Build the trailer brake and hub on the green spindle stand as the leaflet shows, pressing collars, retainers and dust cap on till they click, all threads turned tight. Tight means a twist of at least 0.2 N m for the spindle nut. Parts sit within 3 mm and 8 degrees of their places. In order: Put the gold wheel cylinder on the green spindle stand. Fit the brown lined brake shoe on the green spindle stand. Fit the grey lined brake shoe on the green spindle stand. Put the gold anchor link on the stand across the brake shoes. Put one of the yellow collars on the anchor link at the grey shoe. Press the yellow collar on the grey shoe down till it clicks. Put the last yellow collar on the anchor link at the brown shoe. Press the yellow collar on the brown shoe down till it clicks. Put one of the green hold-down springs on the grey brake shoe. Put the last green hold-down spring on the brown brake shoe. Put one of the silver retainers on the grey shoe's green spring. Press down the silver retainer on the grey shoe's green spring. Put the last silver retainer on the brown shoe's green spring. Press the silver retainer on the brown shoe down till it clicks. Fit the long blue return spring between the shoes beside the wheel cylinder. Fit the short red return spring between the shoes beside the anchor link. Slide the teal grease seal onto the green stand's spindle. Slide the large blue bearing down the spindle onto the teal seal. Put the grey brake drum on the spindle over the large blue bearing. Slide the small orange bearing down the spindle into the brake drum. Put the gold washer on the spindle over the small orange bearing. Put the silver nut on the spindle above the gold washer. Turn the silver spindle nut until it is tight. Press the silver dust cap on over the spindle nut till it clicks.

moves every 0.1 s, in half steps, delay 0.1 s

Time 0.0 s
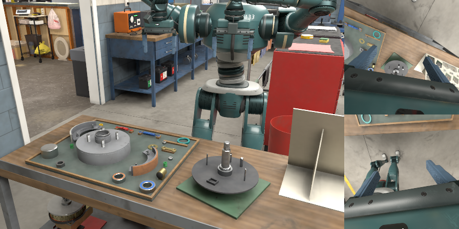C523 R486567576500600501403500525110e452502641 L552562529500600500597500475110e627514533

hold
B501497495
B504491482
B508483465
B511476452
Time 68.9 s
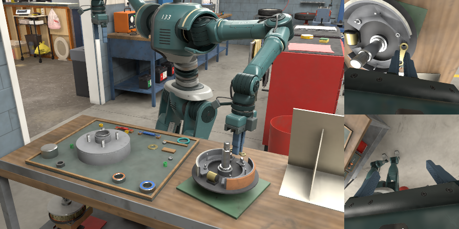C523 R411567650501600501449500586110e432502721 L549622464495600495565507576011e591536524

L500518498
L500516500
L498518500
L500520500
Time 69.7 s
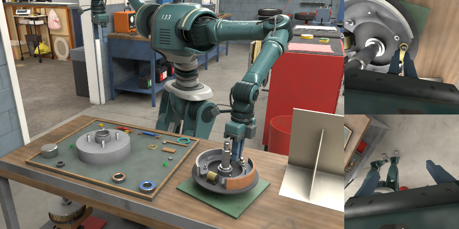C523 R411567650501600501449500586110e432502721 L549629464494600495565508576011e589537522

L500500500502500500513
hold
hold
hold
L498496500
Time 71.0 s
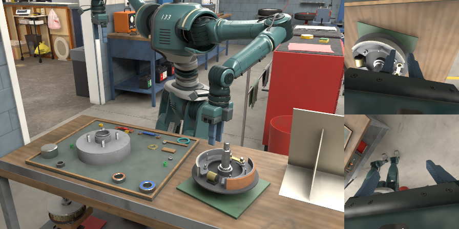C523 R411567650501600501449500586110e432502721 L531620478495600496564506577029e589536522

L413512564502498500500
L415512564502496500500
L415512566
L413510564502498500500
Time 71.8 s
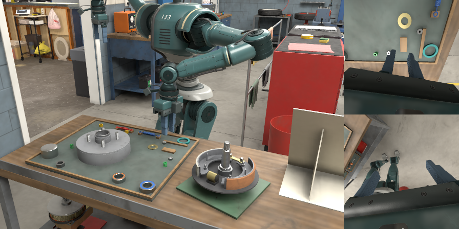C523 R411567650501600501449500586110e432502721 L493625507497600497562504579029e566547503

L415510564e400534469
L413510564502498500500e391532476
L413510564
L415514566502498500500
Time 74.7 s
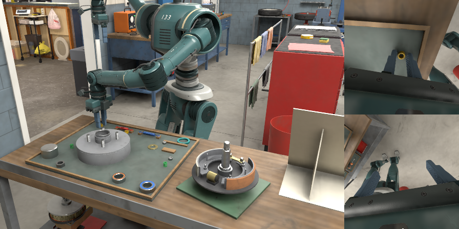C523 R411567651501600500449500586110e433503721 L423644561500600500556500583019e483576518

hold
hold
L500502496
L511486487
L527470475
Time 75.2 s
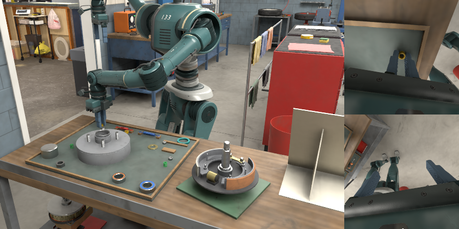C523 R411567651501600500449500586110e433503721 L423644561500600500556500583015e483576518

L552468460
L574478445500498500500e570476444
L582484440
L584484438
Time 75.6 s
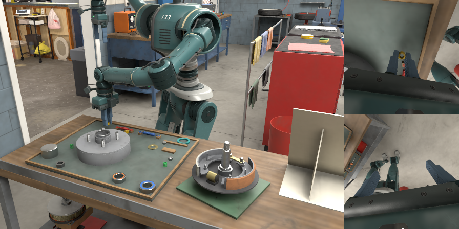C523 R411567650501600500449500586110e433503721 L433638552499600499556501583015e494572508

L584484438
L582484440
L582484438500498498500
L584484438
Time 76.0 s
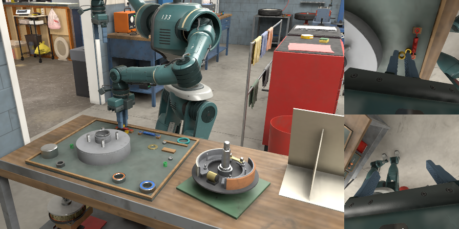C523 R411567650501600500449500586110e432502721 L452634538499600500555501583015e514567498

L584484438500498500500
L584484438
L584484438
L582484438
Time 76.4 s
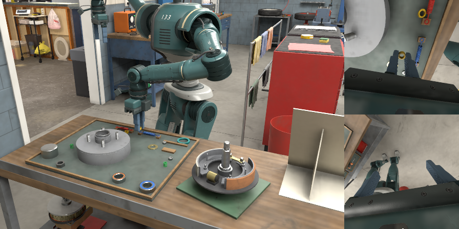C523 R411567650501600500449500586110e432502721 L470631525499600500554501584015e538559495

L582484438500498498500
L584484438
L584484438500498500500
L582484438
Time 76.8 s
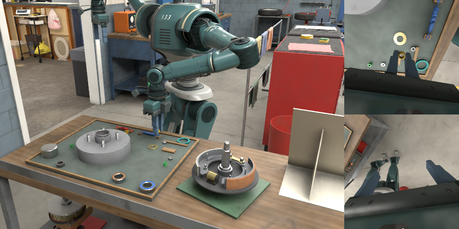C523 R411567650501600500449500586110e432502721 L488627511500600500553500585015e560550500

L582484438
L584484438e567472545
L584484438500498500500e558476546
L582484438e549476543
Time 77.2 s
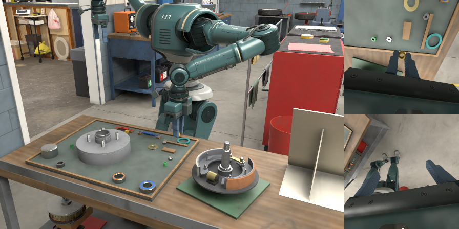C523 R411567650501600500449500586110e432502721 L507624497499600500553501585015e577542509

L584484438
L584484438500498498500
L584486438
L582486440
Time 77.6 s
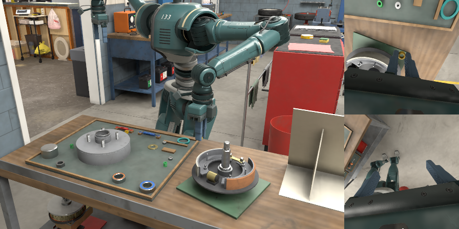C523 R411567650501600501449500586110e432502721 L525620483499600500551500586015e586537518

L580488441e519498522
L574494445
L550516464
L524532483
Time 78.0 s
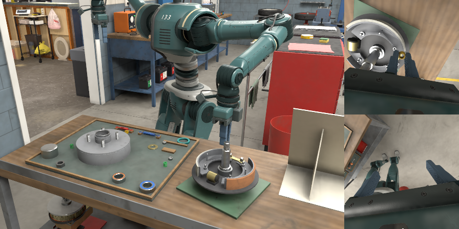C523 R411567650501600500449500586110e432503721 L542618470499600500551500586015e590536523

L505526493
L500508498500498500500
hold
hold
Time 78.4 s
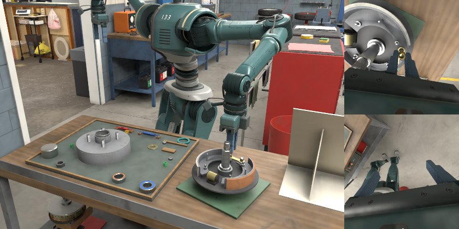C523 R411567650501600500449500586110e433502721 L545622468499600500551500586015e589536521

hold
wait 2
L498502500
hold
hold
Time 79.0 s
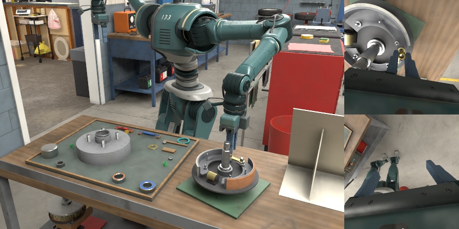C523 R411567650501600501449500586110e432502721 L545623468499600500550500586015e589536521

hold
L500506500500502500500
L502514498
L502516498
L500514500
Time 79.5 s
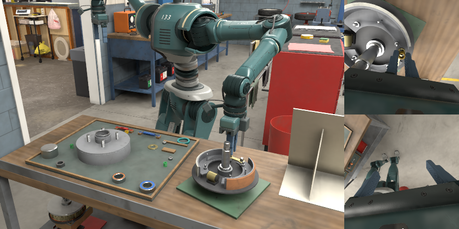C523 R411567650501600501449500586110e433502721 L545625468499600500551500586015e588537521

L500516500
L500516500
L500510500
hold
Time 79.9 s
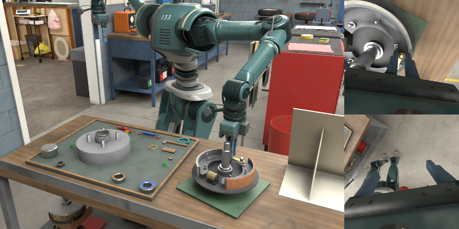C523 R411567650501600500449500586110e433502721 L545627468499600500551500586015e587537520

hold
L500504500500500500510
L500504500500500500508
hold
hold
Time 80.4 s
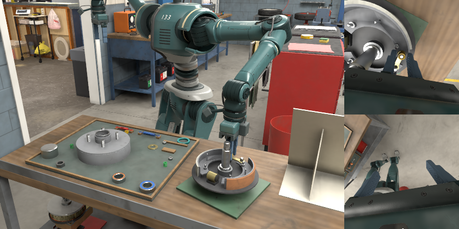C523 R411567650501600501449500586110e432503721 L545628468499600500551500586023e587537519

L500496500
L498484500
L498474502
L498480502
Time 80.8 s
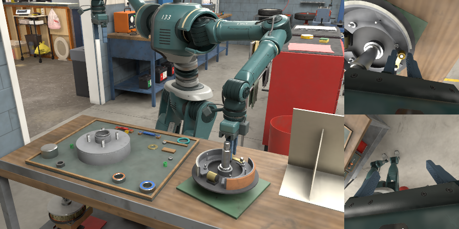C523 R411567650501600501449500586110e433502721 L545627468499600500551500586023e588537520

hold
hold
L500500498500500500488
hold
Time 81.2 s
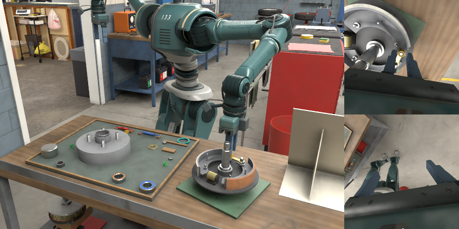C523 R411567650501600501449500586110e433502721 L545624468499600500551500586023e588536521

L500500500
hold
L500502500
L500506500
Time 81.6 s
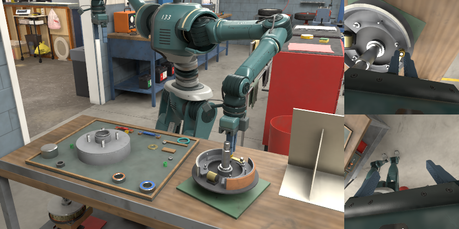C523 R411567650501600501449500586110e433502721 L545624468499600500551500586011e588536521

L500512500
L500516500
L500518500
L500526500
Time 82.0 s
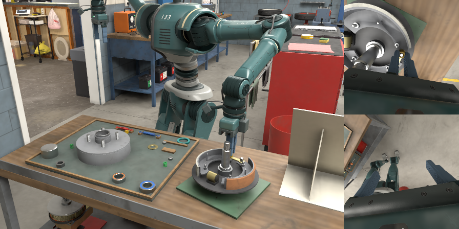C523 R411567651501600500449500586110e432502721 L545625468499600499551501586011e588536520

L500534500
hold
L500534500
hold
hold
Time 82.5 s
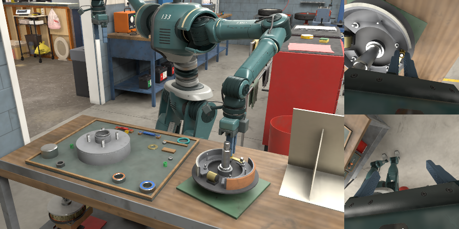C523 R411568651501600500449500586110e432502721 L545625468499600499551501586011e587537520

L500508500e502506502
L496484502502500500510e509500511
L480466516500492500500e509496511
L461460533500482498500e505496506
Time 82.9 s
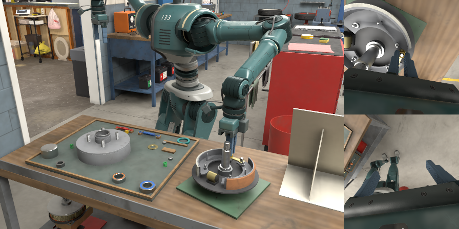C523 R411568650501600501449500586110e433503721 L545625468499600500551500586013e588537521

L441482547500474496500
L428506554500466496500
L422514559500464496500
L420514561500464496500
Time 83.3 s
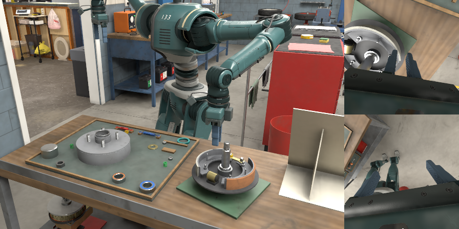C523 R411567650501600501449500586110e433502721 L533620477502600500534500594021e587537520

L421514563500462496500
L420514561500462496500
L422514561500462496500
L422514561500462496500
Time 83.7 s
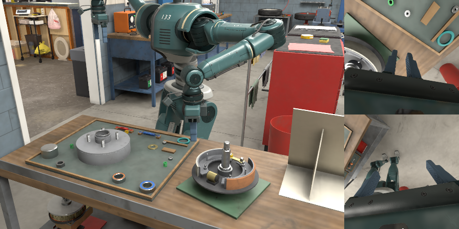C523 R411567650501600501449500586110e432502721 L515623491506600500507499600021e579540511

L420514561500464496500
L420514561500464496500
L421514563502462498500
L423514563502462498500
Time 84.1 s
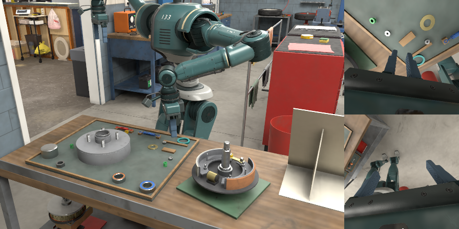C523 R411567650501600501449500586110e432502721 L498626505509600502479500598021e565548502

L422514561502464498500e412536474
L420514561504464498500e407528478
L420512561504462498500e406532487
L421512563502462496500e407534492
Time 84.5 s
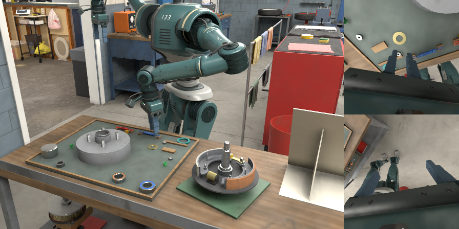C523 R411567650501600501449500586110e433502721 L481629519510599506453499588021e546556496

L421514563502464496500
L421514563504464498500
L422514561504464498500
L428514556502466498500
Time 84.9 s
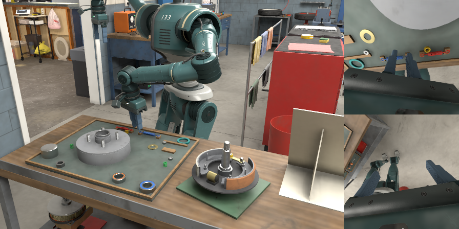C523 R411567650501600501449500586110e433503721 L463632533511599511431500572021e525564496

L446518542502474498500
L469522526500484500500
L487514510
L496504502
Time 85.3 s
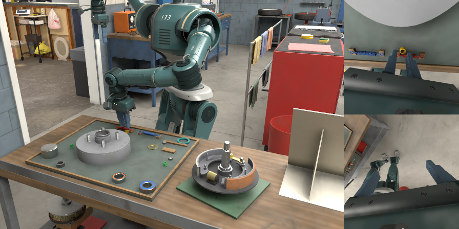C523 R411567650501600501449500586110e433503721 L451636542510599514418501557021e511569500

hold
hold
L504520500502496500500
L506536499502492500500
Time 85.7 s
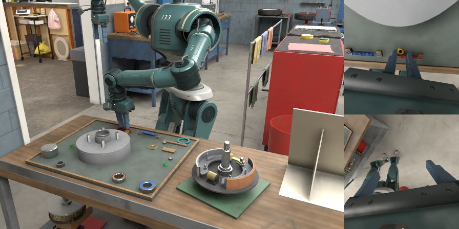C523 R411567650501600501449500586110e433503721 L451637543510599514417500556021e511570500

L504536500
L500524500
L500514500
hold
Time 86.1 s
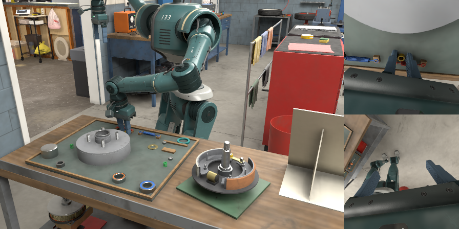C523 R411567650501600500449500586110e433503721 L451643543509598515416500554021e512572501

hold
hold
L500506500500500500478
hold
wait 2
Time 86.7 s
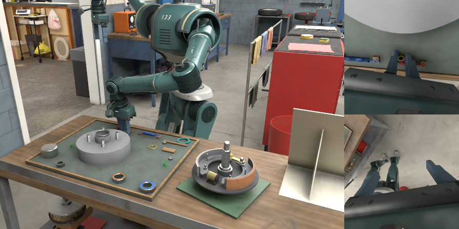C523 R411567651501600500449500586110e433503721 L451643543509598515416500554016e512572501

L507496495500504500500
L519478486500510500500
L543466467500520498500
L571470452500532498500
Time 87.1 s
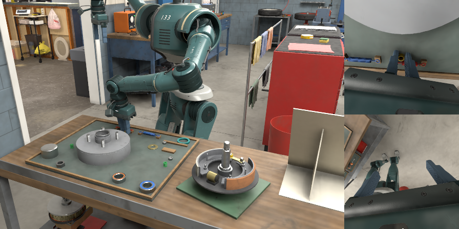C523 R410568650501600501449500586110e433503721 L452641541509599514417499556016e513571500

L578476439500540500500
L579480437500542500500
L581482436500542498500
L581482436500542498500
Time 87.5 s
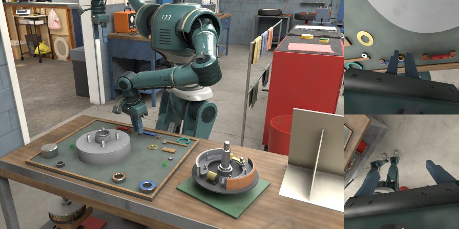C523 R411567650501600501449500586110e433503721 L469636529513599511436499577015e530564496

L581482436500544500500
L579482437500544500500
L579482437500542498500
L579480437500542498500
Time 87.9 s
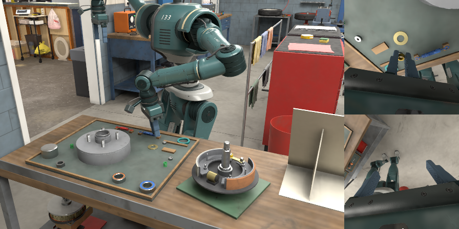C523 R411567650501600500449500586110e433503721 L487632515516599506464500593015e549556497

L579480437500542500500
L581482436500544500500
L579482437500544500500
L579482437500542500500
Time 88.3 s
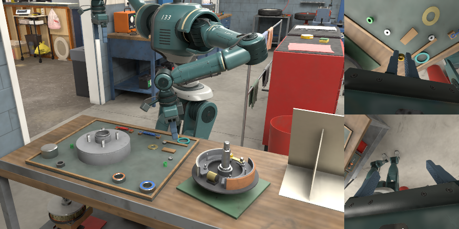C523 R411567650501600500449500586110e433503721 L504628501517599501496500600015e566548502

L579482437500542500500e559472540
L579480437500544498500e553476540
L577480437500544500500e547476541
L579482437500542500500e541476540
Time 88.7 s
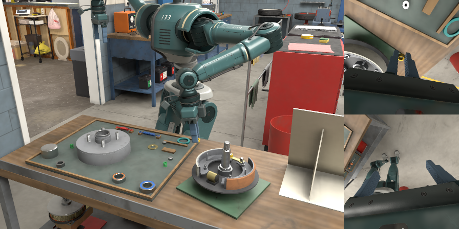C523 R411567650501600500449500586110e433502721 L522623487516599495528500596015e579541511

L579482437500542500500e537480538
L579480437500544500500e530482535
L578484439500544500500e526484531
L574488441498544498500e521492526
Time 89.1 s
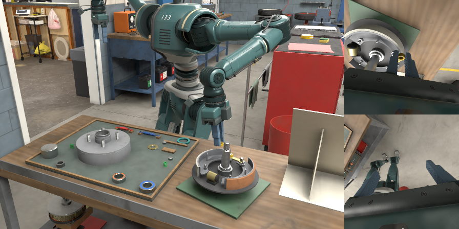C523 R411567650501600500449500586110e433503721 L539619473513599491557500582015e587536520

L557504453498534498500
L533526474500518498500
L511530489
L502516498
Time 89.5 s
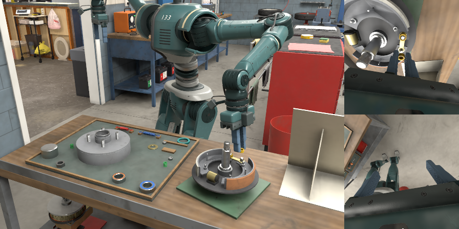C523 R411567650501600500449500586110e433503721 L552621463511599487575500566015e590536522

hold
hold
L500500500
L500502498496500498500
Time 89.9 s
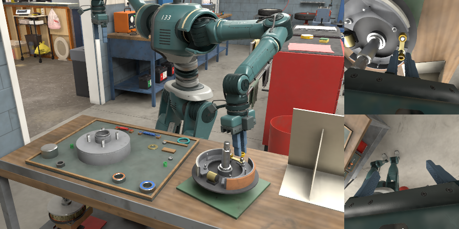C523 R411567650501600500449500586110e433503721 L552623462511599487575500566015e589536522

L500506498489500491500
L500510500489500489500
L498512500493500495500
L500514500
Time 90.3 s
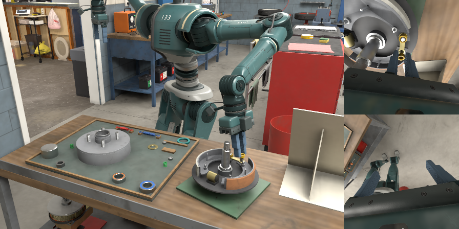C523 R411567650501600501449500586110e433503721 L552624462516597481575500566015e588535521

L500516500
L498516500
hold
hold
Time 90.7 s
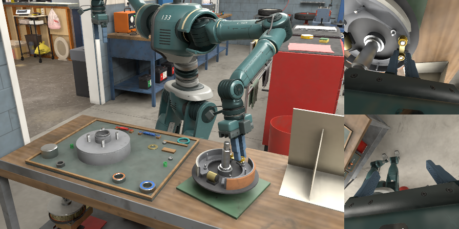C523 R411567650501600501449500586110e433503721 L552627462517597480575501566015e588536520

hold
L498502500500500500510
L498502500500500500508
hold
hold
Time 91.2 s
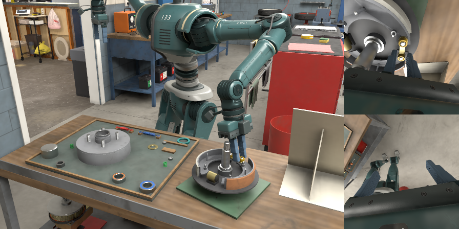C523 R411567650501600501449500586110e433503721 L552627462517597480575500566023e587536520

L502496500502500504500
L502488500507500507500
L502484498513500511500
L504492498518500514500
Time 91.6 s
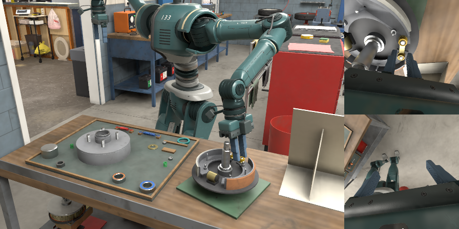C523 R411567650501600501449500586110e433503721 L552626462514597482575501566023e588536521

L504498496520500518500
L504498496520500518500
L502498498515500512500
hold
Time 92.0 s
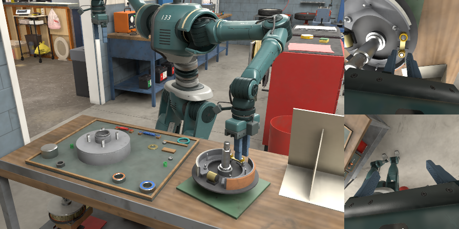C523 R411567650501600501449500586110e433503721 L553625461502600497575501566023e588537520

hold
L500500500500500500500
L500500500500500500488
hold
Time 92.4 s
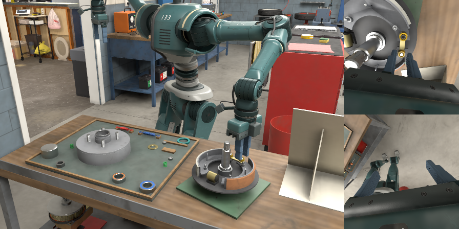C523 R411567650501600501449500586110e433503721 L553624461500600500575500566023e588537520

hold
hold
L500504500
L500508500
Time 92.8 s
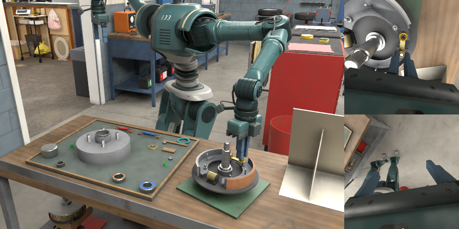C523 R411567650501600501449500586110e433503721 L553625461500600500575500566011e588537520

L500514500
L500518500
L500526500
L500532500
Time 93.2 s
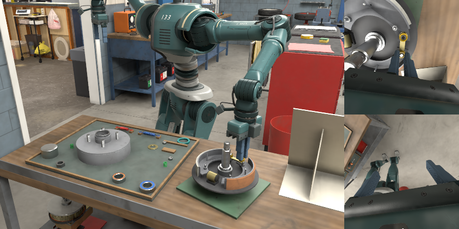C523 R411568651501600500449500586110e433503721 L553625461500600499575501566011e587537519

L500536500
hold
hold
L500510500e504508504
L498484500502502500513
